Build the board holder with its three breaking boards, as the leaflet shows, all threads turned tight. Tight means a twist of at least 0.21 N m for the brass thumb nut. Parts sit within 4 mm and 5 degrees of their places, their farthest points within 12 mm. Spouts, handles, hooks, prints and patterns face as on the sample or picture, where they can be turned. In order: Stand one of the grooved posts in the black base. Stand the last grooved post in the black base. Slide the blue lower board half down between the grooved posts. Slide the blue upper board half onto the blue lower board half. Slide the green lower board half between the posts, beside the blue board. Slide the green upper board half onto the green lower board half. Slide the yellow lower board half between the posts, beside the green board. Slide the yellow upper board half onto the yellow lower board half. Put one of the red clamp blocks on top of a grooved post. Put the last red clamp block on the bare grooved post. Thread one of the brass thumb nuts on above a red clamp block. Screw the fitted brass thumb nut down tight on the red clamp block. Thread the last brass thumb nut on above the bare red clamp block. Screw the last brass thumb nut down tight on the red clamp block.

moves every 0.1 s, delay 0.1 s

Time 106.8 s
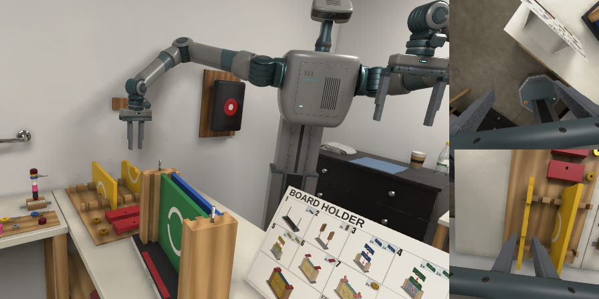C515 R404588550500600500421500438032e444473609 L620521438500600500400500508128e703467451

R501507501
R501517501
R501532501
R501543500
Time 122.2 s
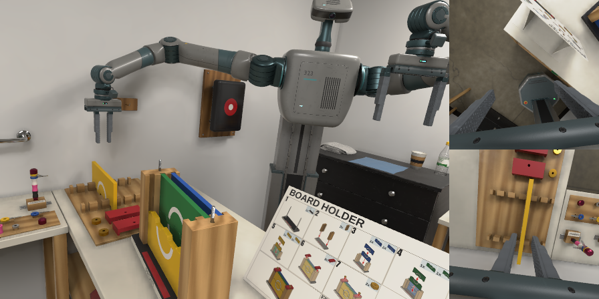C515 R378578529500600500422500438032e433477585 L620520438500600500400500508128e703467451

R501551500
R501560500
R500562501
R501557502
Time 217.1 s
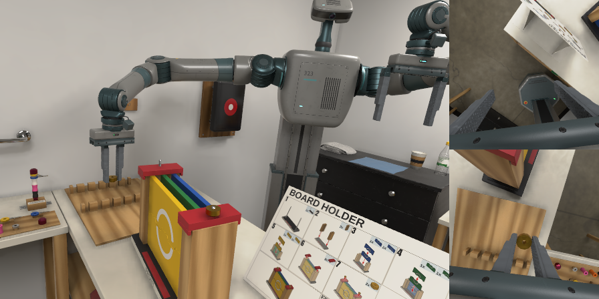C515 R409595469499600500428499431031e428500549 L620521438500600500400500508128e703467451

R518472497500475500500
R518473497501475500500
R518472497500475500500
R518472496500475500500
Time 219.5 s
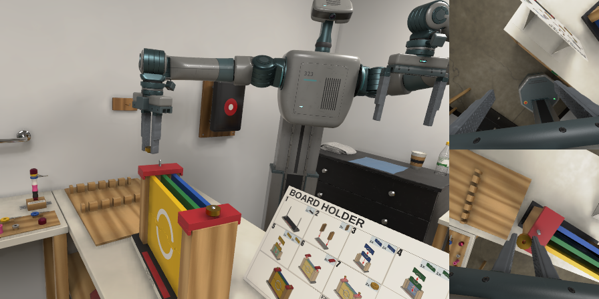C515 R443564459500600500582500443031e428498544 L620520438500600500400500508128e703467451

R518501497500475500500
R518502497500475500500
R517503497500477500500
R514504498500481500500
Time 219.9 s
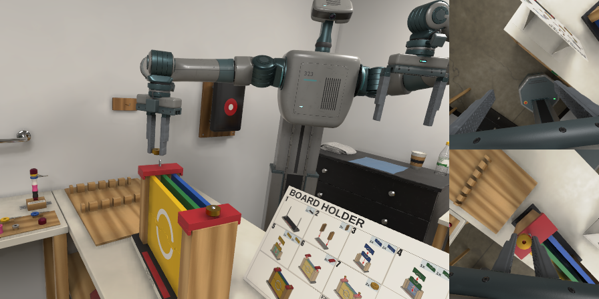C515 R448565458500600500595500469031e428500541 L620521438500600500400500508128e703467451

R509503499500488500500
hold
hold
R502498501
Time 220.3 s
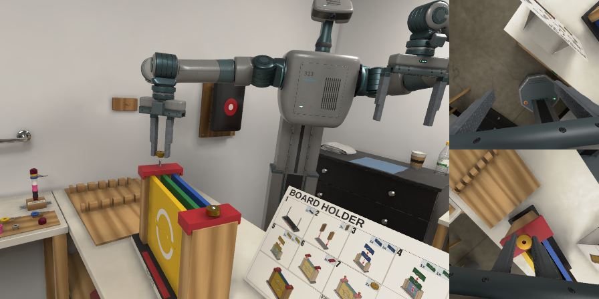C515 R451566457500600500598500482031e429501540 L620521438500600500400500508128e703467451

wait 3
R501499501
R501501501
R501503500
R501505500
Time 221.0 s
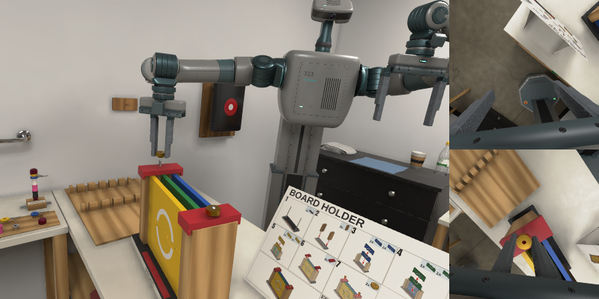C515 R451566457500600500598500482031e429501539 L620521438500600500400500508128e703467451

R501505500
R501506501
R501506501
R501506502
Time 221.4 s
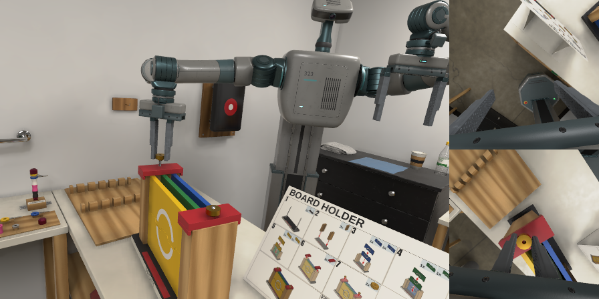C515 R451568457500600500598500482031e429502539 L620521438500600500400500508128e703467451

R501498501
hold
hold
hold
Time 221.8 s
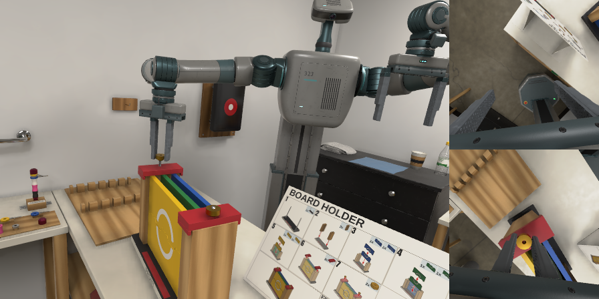C515 R451568457500600500598500482031e429502539 L620521438500600500400500508128e702467451

hold
hold
hold
R501498503
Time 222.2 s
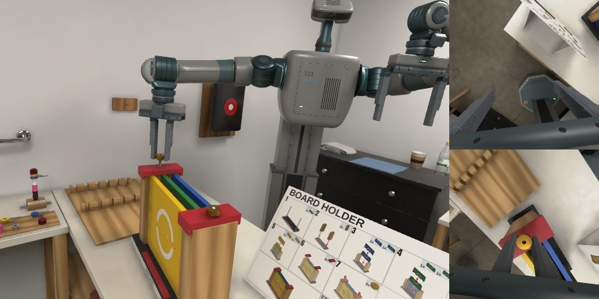C515 R451568456500600500598500482031e429502539 L620521438500600500400500508128e703467451

hold
R502499502
R502499500
hold
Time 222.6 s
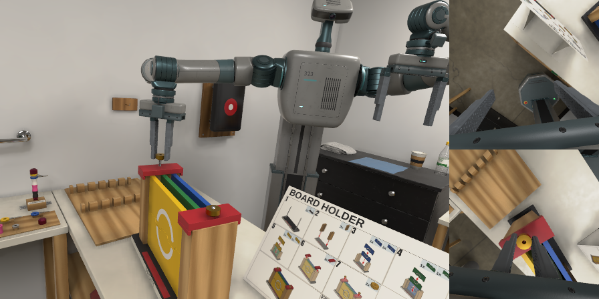C515 R451568457500600500598500482031e429501539 L620521438500600500400500508128e703467451

R501499500
R500499501
hold
hold
R501501502
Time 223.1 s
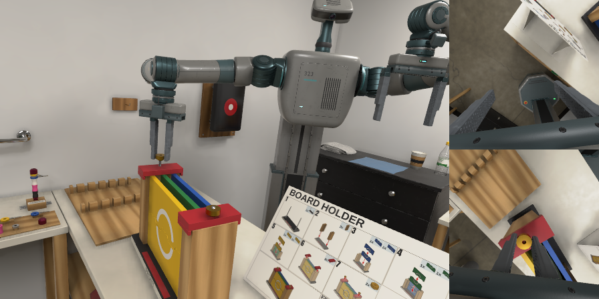C515 R451568456500600500598500482031e429502539 L620521438500600500400500508128e703467451

R502502501
R502504501
R502504501
R502505501
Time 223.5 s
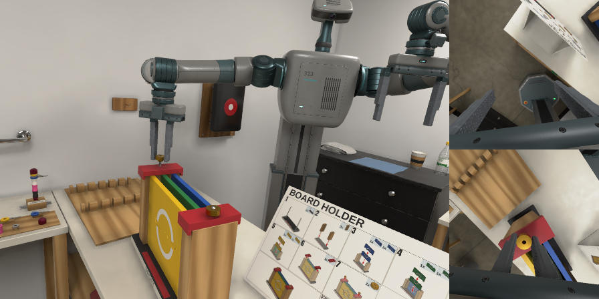C515 R451569457500600500598500482031e429502539 L620521438500600500400500508128e703467451

R502504501
R501504501
R501504500
R501504500
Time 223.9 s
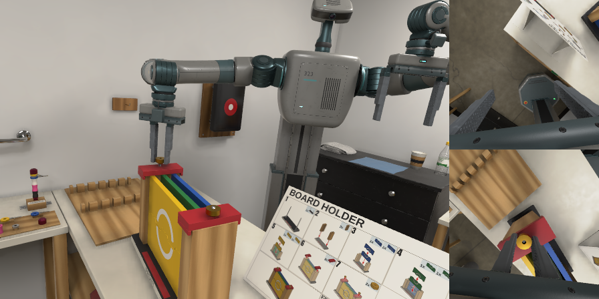C515 R451571457500600500598500482031e429502539 L620521438500600500400500508128e703467451

R502503501
hold
hold
R502500501500522500500
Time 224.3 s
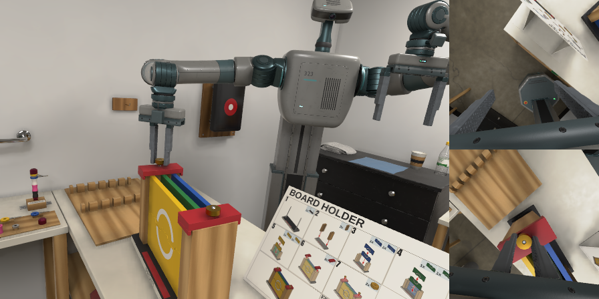C515 R451572457500600500598500482031e429503539 L620520438500600500400500508128e703467451

R502500501500545500500
R502500501500563500500
R502500501500570500500
R502500501499572500500
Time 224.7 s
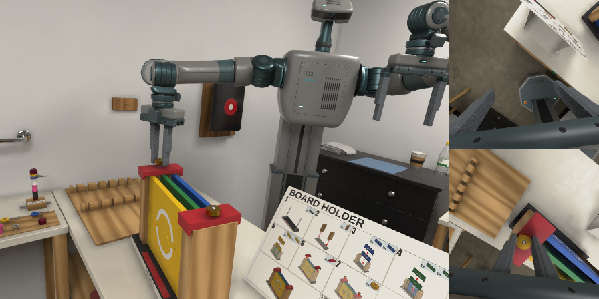C515 R451572457500600500585500447031e429503539 L620521438500600500400500508128e703467451

R501500501499573500500
R501500501499573500500
R501500501500573500500
R502500501500573500500
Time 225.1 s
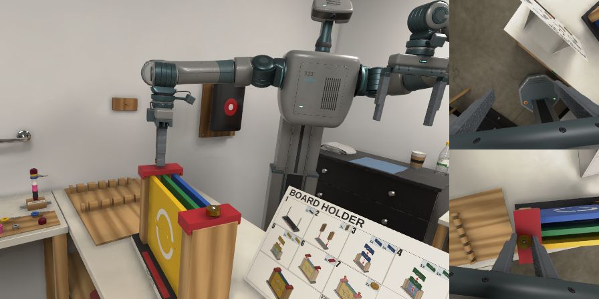C515 R451572457500600500519500402031e429503539 L620521438500600500400500508128e703467451

R502500501499573500500
R502500501499573500500
R502500501499573500500e500499499
R502500501500573500500
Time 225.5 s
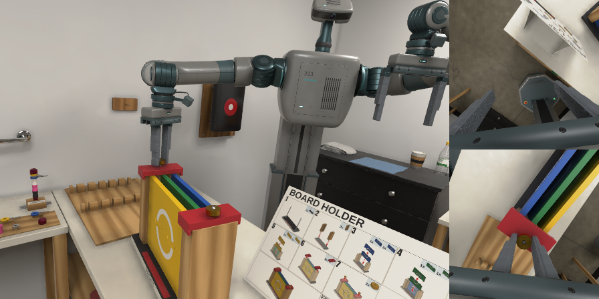C515 R451572457500600500441500419031e429504540 L620520438500600500400500508128e703467451

R502500501500573500500
R502500501500573500500
R502500501500573500500
R502500501500572500500
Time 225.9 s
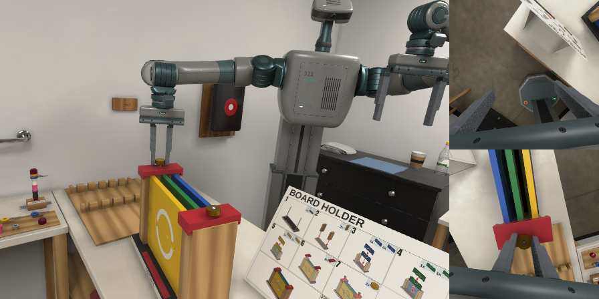C515 R451572457500600500401500489031e429503539 L620520438500600500400500508128e703467451

R502500501500572500500
R502500501499572500500
R502500501499573500500
R502500501500573500500
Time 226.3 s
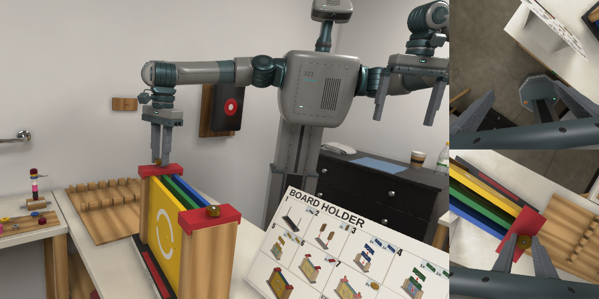C515 R451572457500600500424500565031e429504540 L620521438500600500400500508128e703467451

R502500501500573500500
R502500501500573500500
R502500501500572500500e500499498
R502500501500572500500
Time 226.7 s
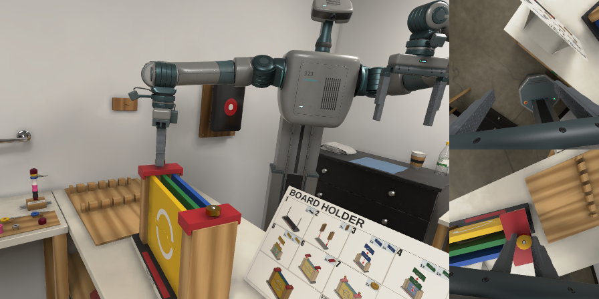C515 R451572457500600500496500600031e429505539 L620521438500600500400500508128e703467451

R502500501500569500500
R502500501500550500500
hold
hold
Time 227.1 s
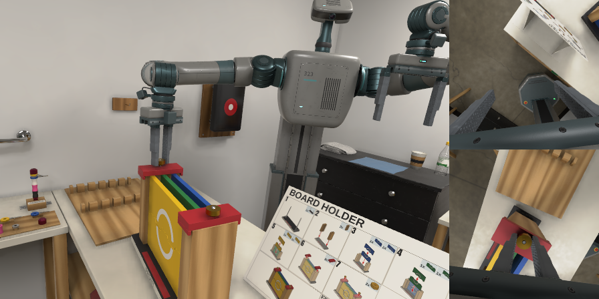C515 R451572457500600500566500575031e429504539 L620521438500600500400500508128e703467451

R502500501500503500500
hold
hold
hold
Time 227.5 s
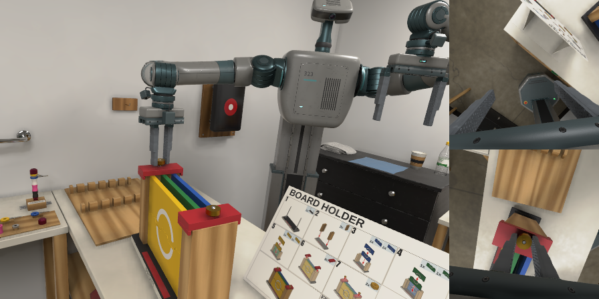C515 R451572457500600500573500568031e429504539 L620520438500600500400500508128e703467451

R501498501
hold
hold
hold
R501499501500500500511
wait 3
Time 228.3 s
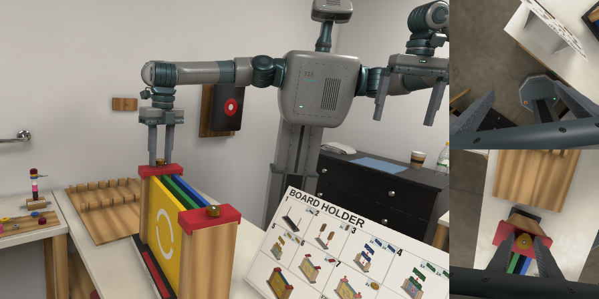C515 R451572457500600500573500569042e429504539 L620520438500600500400500508128e703467451

R501499501500492500500
R502499501500472500500
R502499501500451500500
R502499501500438500500
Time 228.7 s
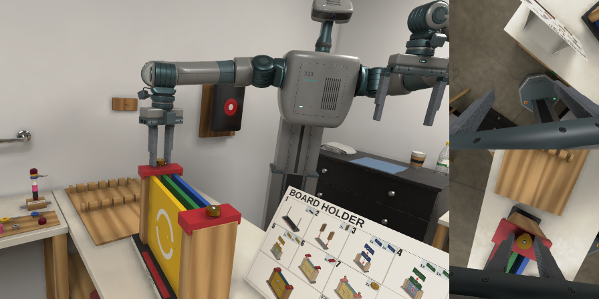C515 R451572457500600500560500580042e429504539 L620521438500600500400500508128e703467451

R501499502500433500500
R501499502500432500500
R501499502500431500500
R501499501500431500500
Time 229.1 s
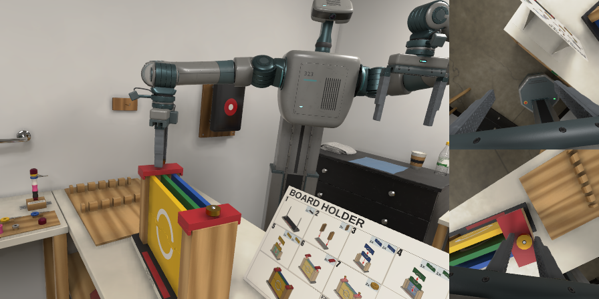C515 R451572457500600500490500599042e429504539 L620521438500600500400500508128e703467451

R501499501500431500500
R501498501500431500500
R501498501500431500500
R501498501500431500500
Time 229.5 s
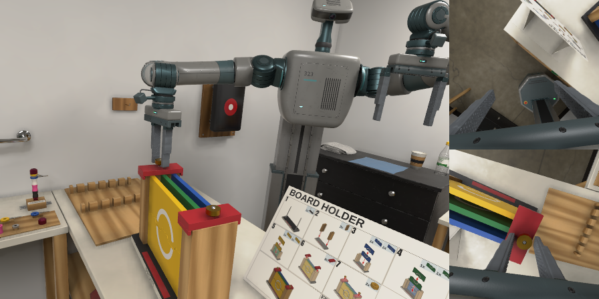C515 R451572457500600500422500563042e429504539 L620521438500600500400500508128e703467451

R501499501500431500500
R501499501500431500500
R501499501500431500500e500498498
R501499501500432500500
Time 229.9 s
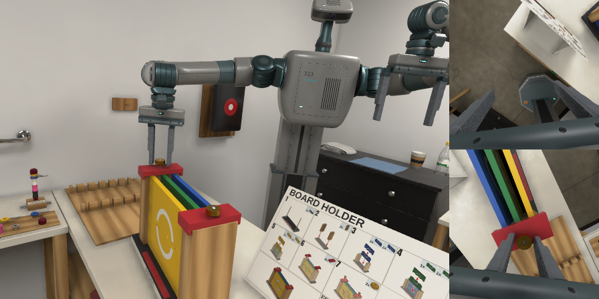C515 R451572457500600500400500499042e429504540 L620521438500600500400500508128e703467451

R501498501500432500500
R501498502500431500500
R501498501500431500500
R501498501499431500500
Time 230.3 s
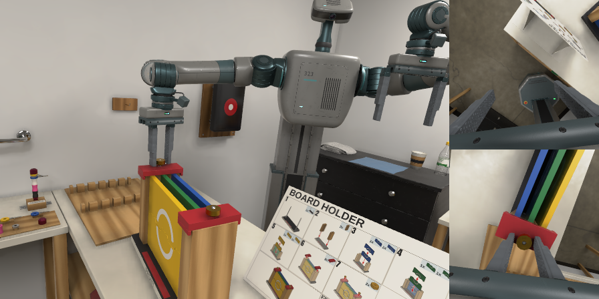C515 R451572457500600500430500429042e429503539 L620521438500600500400500508128e703467451

R501498501499431500500
R501499501499431500500
R501499501500431501500
R501499501500431501500
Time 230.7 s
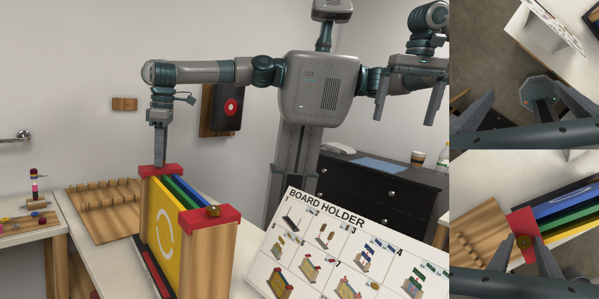C515 R451572457500600500501500400042e429503540 L620521438500600500400500508128e703467451

R501498501500431500500
R501498501500431500500
R501498502500431500500
R501499502500431500500
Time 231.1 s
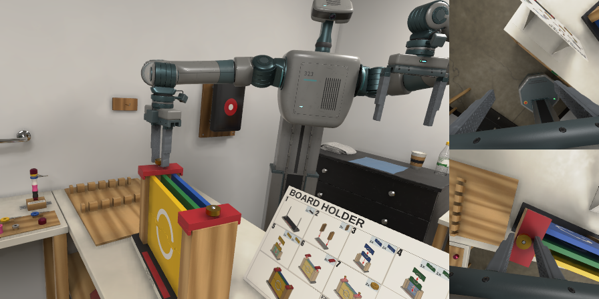C515 R451572457500600500578500437042e429503539 L620521438500600500400500508128e703467451

R501499501500440500500
R502499501500460500500
hold
hold
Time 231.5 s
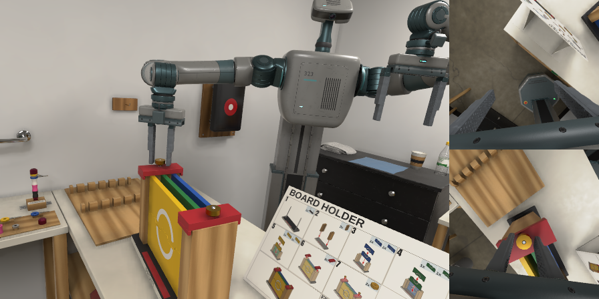C515 R451572457500600500600500493042e429503539 L620521438500600500400500508128e703467451

R501498501500498500460
R501498501500499500460
R502498501500500500469
hold
R502498501500508500500
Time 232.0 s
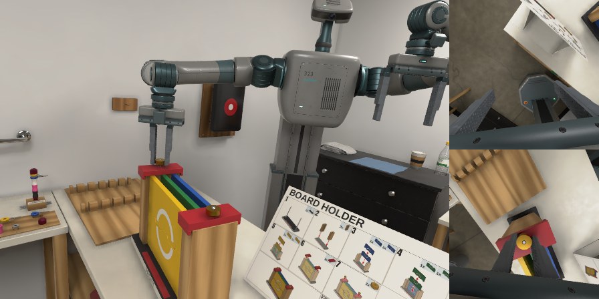C515 R451572457500600500600500497031e429503539 L620521438500600500400500508128e703467451

R502498501500528500500e500498498
R502498501500548500500
R502499501499562500500
R502499501499567500500
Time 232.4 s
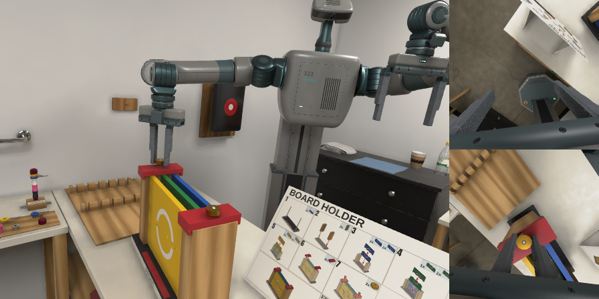C515 R451572457500600500596500473031e429502539 L620520438500600500400500508128e703467451

R502499501500568500500
R502499501500569500500
R502499501500569500500
R502499501500569500500
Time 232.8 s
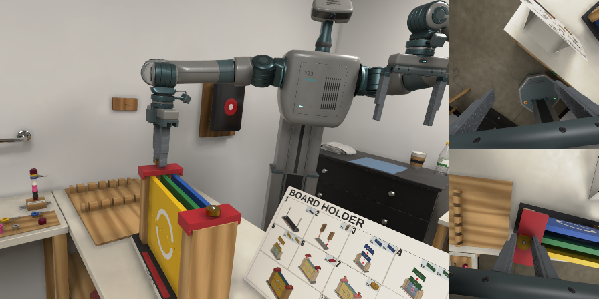C515 R451572457500600500550500414031e429503539 L620521438500600500400500508128e703467451

R502499501500569500500
R502499501500569500500
R502499501500569500500
R502499501499569500500
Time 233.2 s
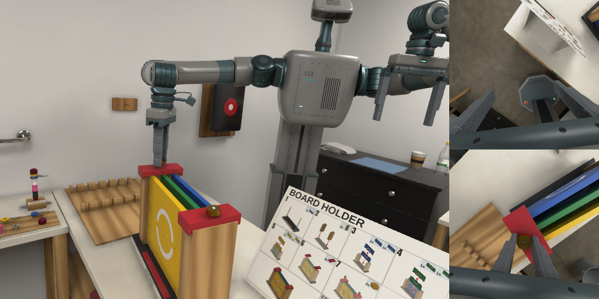C515 R451572457500600500475500403031e429503539 L620521438500600500400500508128e703467451

R502499501499569500500
R502499501500569500500
R502499501500569500500e500500498
R502499501500569500500
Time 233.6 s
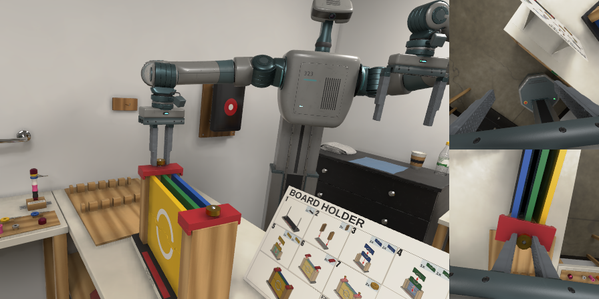C515 R451572457500600500414500450031e429504540 L620521438500600500400500508128e703467451

R502499501500569500500
R502499501500569500500
R502499501500569500500
R502499501500569500500
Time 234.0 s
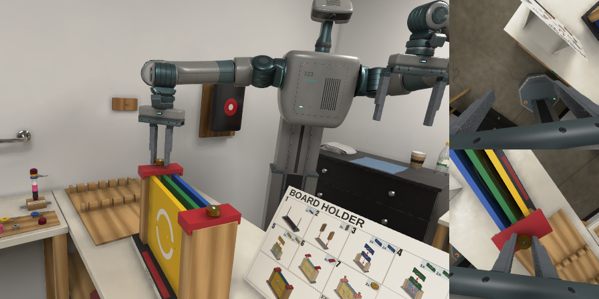C515 R451572457500600500403500525031e429503540 L620521438500600500400500508128e703467451

R502499501500569500500
R502499501500569500500
R502499501500569500500
R502499501500569500500
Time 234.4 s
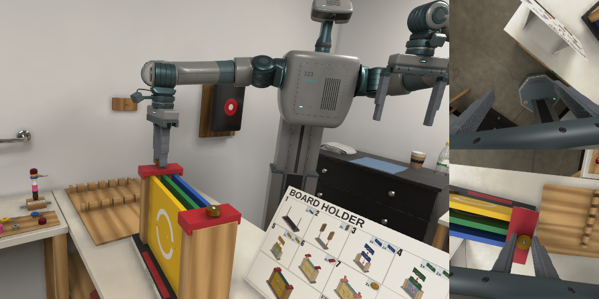C515 R451572457500600500450500586031e429504540 L620520438500600500400500508128e703467452

R501499501500569500500
R501499501500569500500
R501499501500569500500
R502499501500561500500
